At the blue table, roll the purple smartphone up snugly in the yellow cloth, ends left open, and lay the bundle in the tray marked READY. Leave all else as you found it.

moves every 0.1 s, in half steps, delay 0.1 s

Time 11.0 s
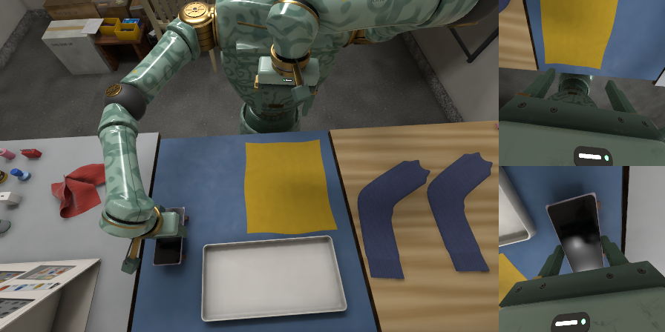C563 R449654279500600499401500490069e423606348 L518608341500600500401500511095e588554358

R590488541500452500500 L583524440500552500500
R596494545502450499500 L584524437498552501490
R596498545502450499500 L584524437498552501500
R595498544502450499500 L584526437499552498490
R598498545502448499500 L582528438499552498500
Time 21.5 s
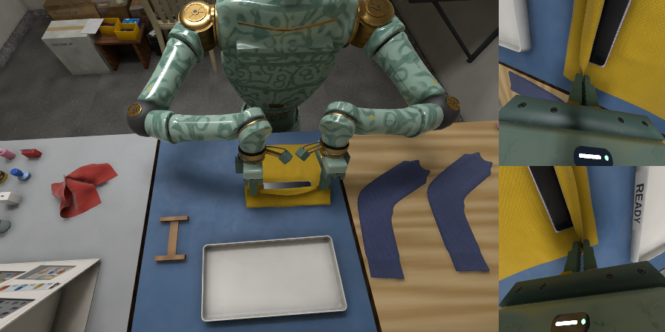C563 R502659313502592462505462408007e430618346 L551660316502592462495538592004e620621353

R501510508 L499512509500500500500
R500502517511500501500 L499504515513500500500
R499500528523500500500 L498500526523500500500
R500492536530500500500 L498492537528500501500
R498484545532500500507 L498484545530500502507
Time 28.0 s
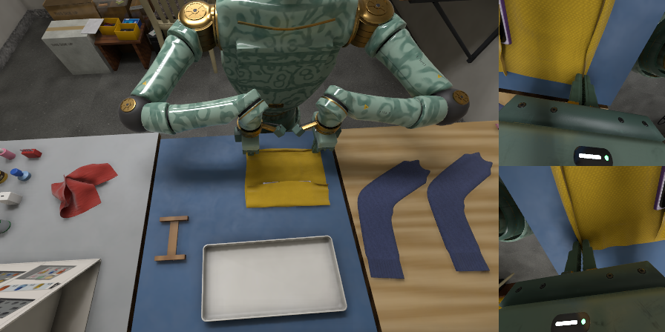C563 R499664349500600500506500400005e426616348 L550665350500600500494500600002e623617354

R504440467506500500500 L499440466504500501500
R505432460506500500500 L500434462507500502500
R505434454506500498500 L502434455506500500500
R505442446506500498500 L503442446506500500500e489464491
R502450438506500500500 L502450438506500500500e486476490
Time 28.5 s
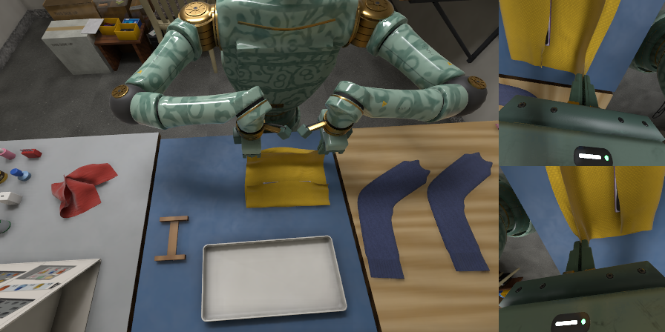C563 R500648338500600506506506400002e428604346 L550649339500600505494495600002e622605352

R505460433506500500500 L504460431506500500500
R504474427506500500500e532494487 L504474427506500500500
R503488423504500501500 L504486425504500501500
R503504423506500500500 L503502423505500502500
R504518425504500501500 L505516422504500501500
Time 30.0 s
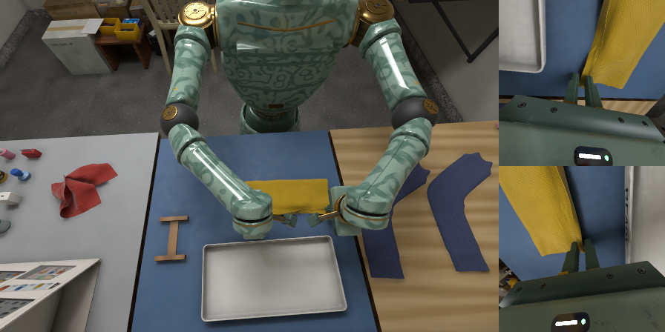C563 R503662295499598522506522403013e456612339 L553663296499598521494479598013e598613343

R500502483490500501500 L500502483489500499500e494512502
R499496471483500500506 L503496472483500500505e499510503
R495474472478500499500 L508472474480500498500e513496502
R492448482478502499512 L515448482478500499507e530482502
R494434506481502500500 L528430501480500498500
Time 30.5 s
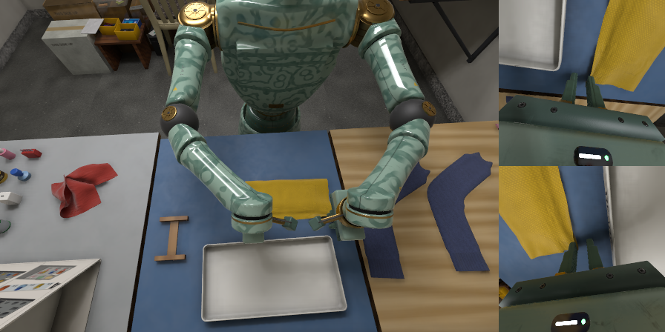C563 R502659289499600509506509401031e456612339 L554660291499600510494490599026e597614343

R501436534485502499516 L541424520485500499504
R513454563491504499500 L551436538491500499500
R522472583498506501515e464486506 L557452550497500499503
R528484594503506501500 L560462558
R530486595503506501515 L558462558503500501503
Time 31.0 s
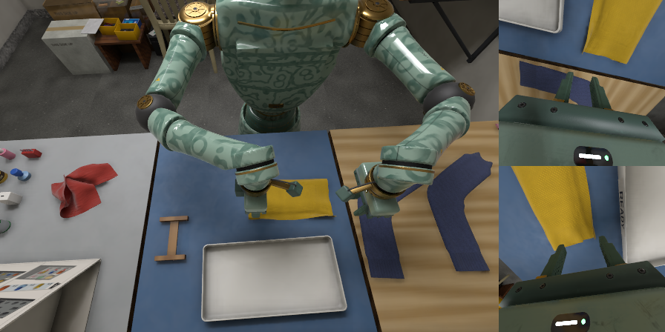C563 R505647303500600499502499400062e444606340 L566643298500600499494501600032e615606348

R529484596502506499500 L558462558
R528484594502506499513 L560462558502500499503
R527486592503506501500 L557464556
R527486586503506501506 L554466551
R521490567e512486498 L541474539
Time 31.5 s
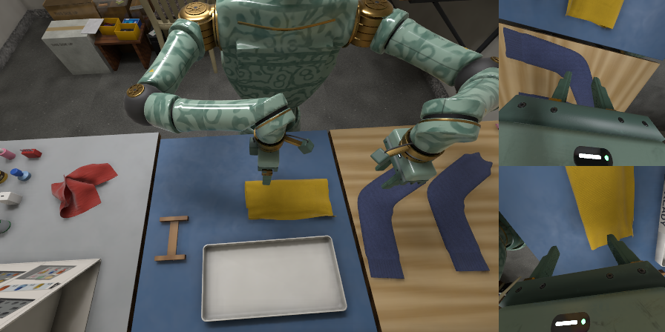C563 R512644328500600499497499400096e440599341 L582633313500600498494502600038e633599360

R513494544 L526482527
R506498523 L513492514
hold
R501498502
hold
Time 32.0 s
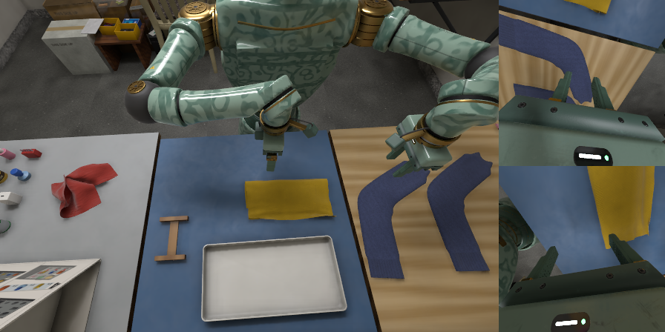C563 R514643336500600500496500400096e442597341 L587630317500600499494501600038e639596365

hold
hold
B501500501
B503500502
B507500504
B510500507
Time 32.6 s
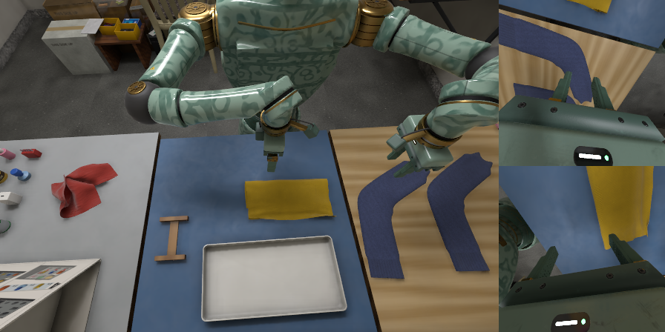C563 R515642335500600500496500400096e442597340 L588630317500600499493501600038e639596365

B513500509
B516500510
B518500512
B519500513
B519500513
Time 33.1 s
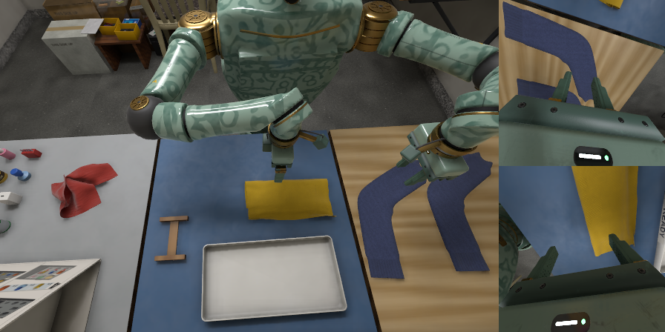C563 R519643326500600500500500400096e446597330 L593630311500600500490501599038e642596362

B519500513
B518500512
B517500511
B515500510
B512500508
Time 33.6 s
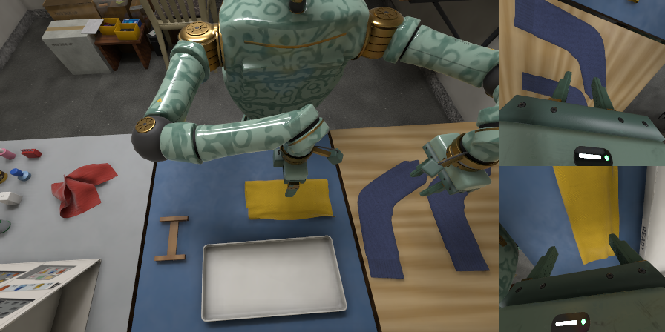C563 R525643317500600500505500400096e452597317 L599630305500600500485500599038e646596357

B508500506
B505500504
hold
hold
hold
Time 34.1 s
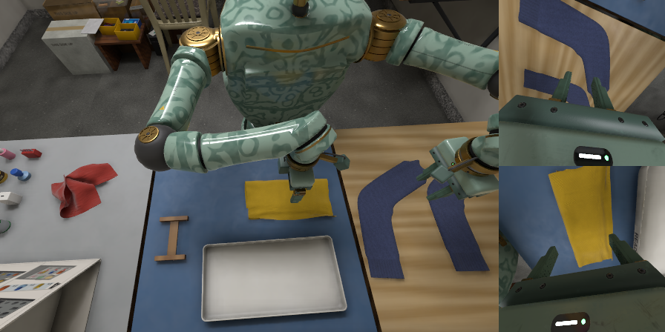C563 R527642314500600500506500400096e455597311 L602630303500600500484500599038e648596356

R498520501
R497542497
R494556496500502500500
R495560498
R497556499
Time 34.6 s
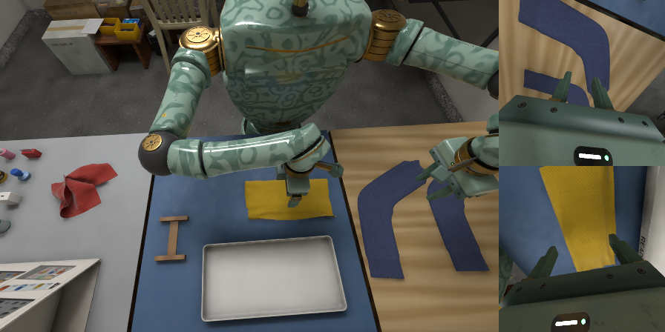C563 R527652313500600500505500400096e454603311 L602630303500600500484500599038e648596356

R498548501
R498542501
R498536501e499534504
R498520501e501524504
R501506502
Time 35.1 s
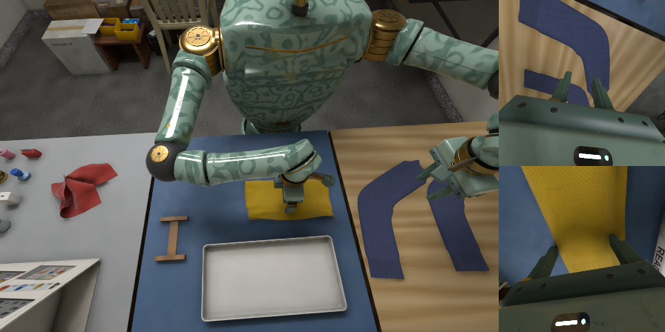C563 R526664313500600500506500400096e453613312 L602630303500600499484501599038e648596356

hold
R501498502500500500464
hold
hold
hold
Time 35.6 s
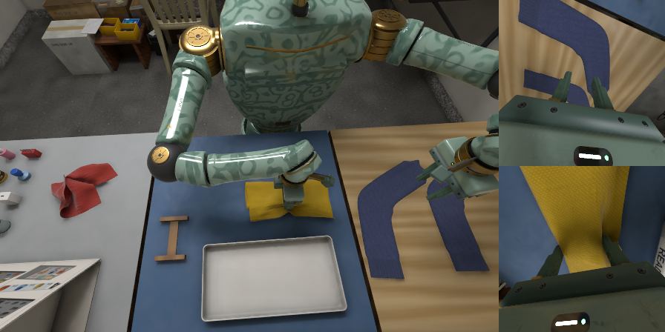C563 R527664313500600500505500400072e453614312 L602630303500600500484500599038e648596356

hold
hold
R499474498
R497450492
R484442478
R466450461500498500500
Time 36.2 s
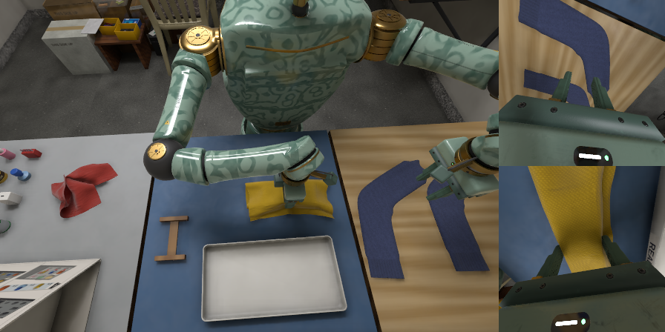C563 R526657311500600500506500400072e453610312 L602630303500600499484501599038e648596356

R445470443500496500500
R434490430500494500500
R441500419
R458502413498496501500e489520506
R481502407
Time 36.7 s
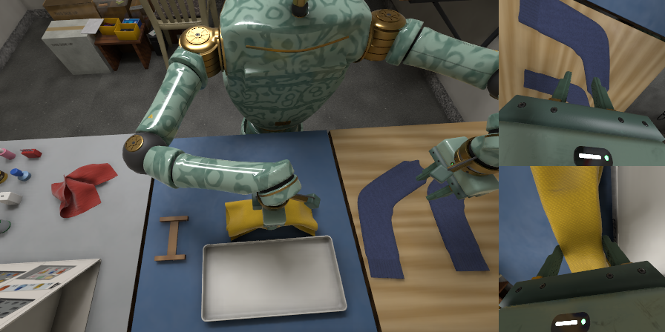C563 R512653293500600501509501400072e443607314 L601630303500600499484501599038e648596356

R499502405
R507504404
R509502408497500499500
R508502425
R507500447
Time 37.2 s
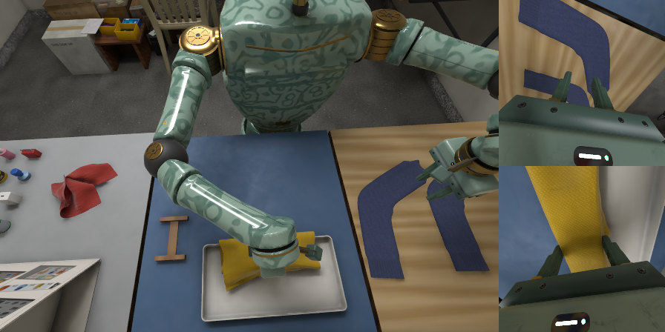C563 R512654268500600501510501401072e453610312 L602630303500600500484501599038e648596356

R505498473
hold
hold
R501498502
hold
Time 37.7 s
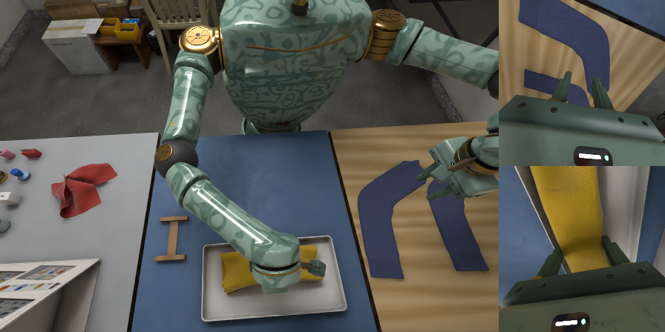C563 R513654262500600500510500401072e459610311 L602630303500600499484501599038e648596356

hold
hold
hold
hold
hold
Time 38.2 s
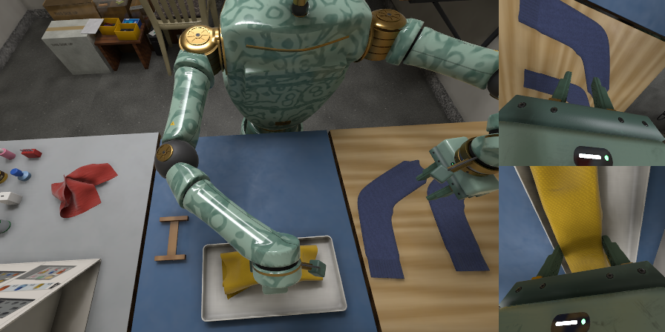C563 R513654262500600500510500401072e459610311 L602630303500600500484500599038e648596356

hold
hold
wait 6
R500504494
R502518480
R504530469
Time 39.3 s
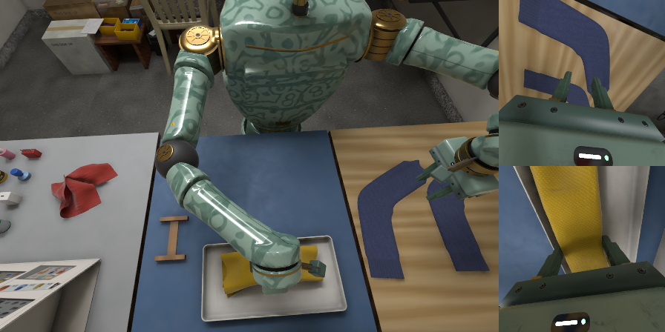C563 R513654262500600500510500401072e460610311 L602630303500600500484501599038e648596356

R503534465
R501528472
R500514487
R501506497
R500502500
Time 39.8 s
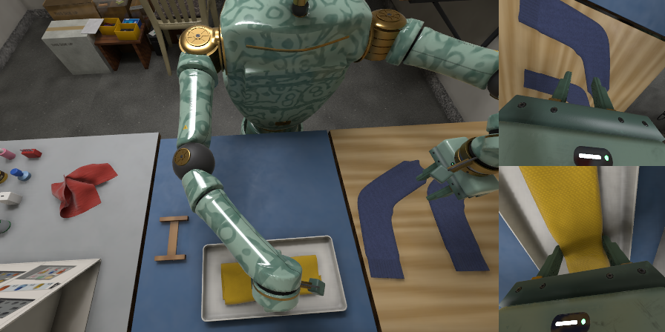C563 R514662255500600500510500401072e468613311 L602630303500600500484500599038e648596356

R500502500
R501502502
hold
hold
hold
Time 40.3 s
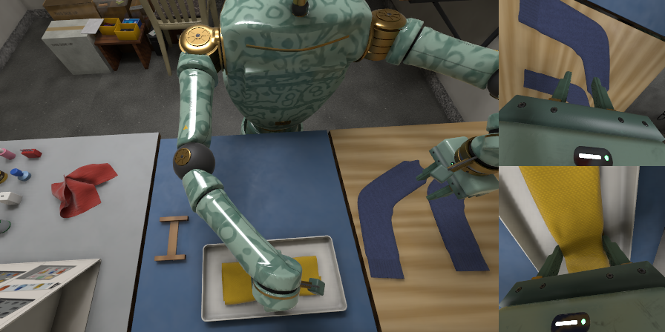C563 R514662254500600500510500401072e468613311 L602630303500600500484501599038e648596356

R501502502500500500514
hold
hold
R498498501
R498492501
R500466500
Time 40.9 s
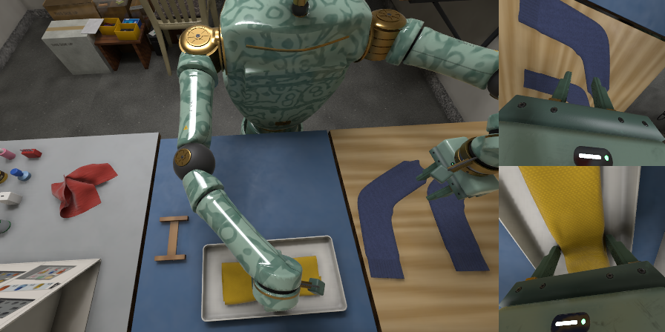C563 R514663254500600500510500401086e468614311 L602630303500600500484500599038e648596356

R500438506
R498422526
R495422548
R494434570
R493448585
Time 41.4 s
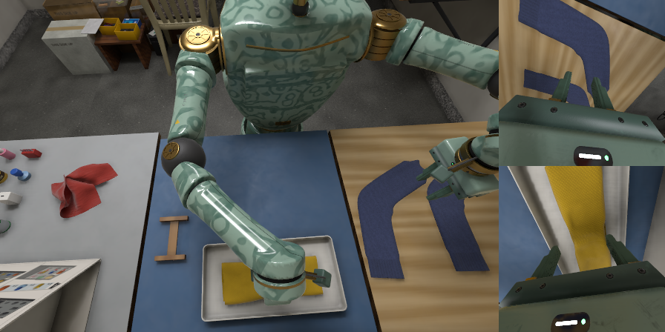C563 R514650258500600499510499401086e462607311 L602630303500600500484500599038e648596356

R491458592
R490460588
R492468570
R496478550
R498490526
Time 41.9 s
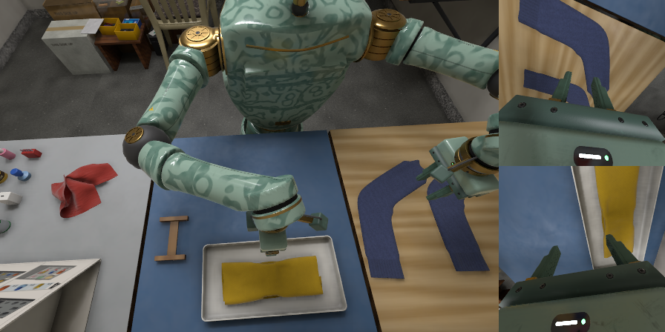C563 R511637281500600498510498401086e447599313 L602630303500600500484500599038e648596356

hold
R501498502
hold
hold
hold
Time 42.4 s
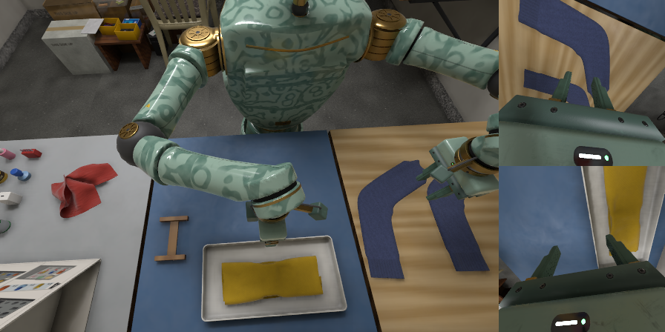C563 R511635284500600500510500401086e445597313 L602630303500600500484500599038e648596356

hold
hold
hold
hold
hold
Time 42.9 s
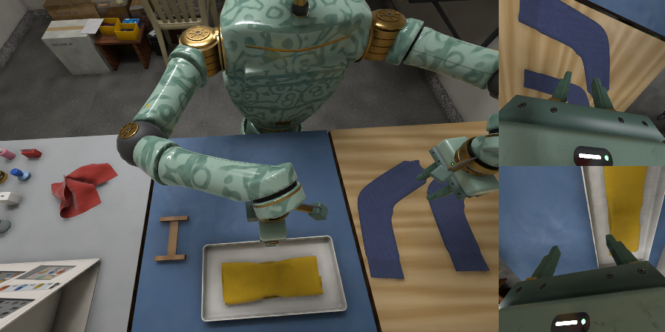C563 R511635284500600500510500401086e446597313 L602630303500600500484501599038e648596356

hold
hold
hold
hold
hold
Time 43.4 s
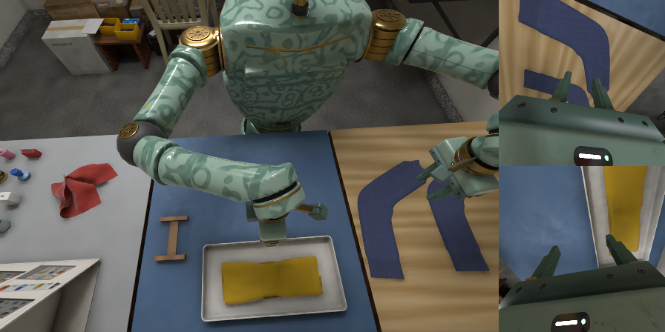C563 R511635284500600500510500401086e446597313 L602630303500600500484501599038e648596356

done
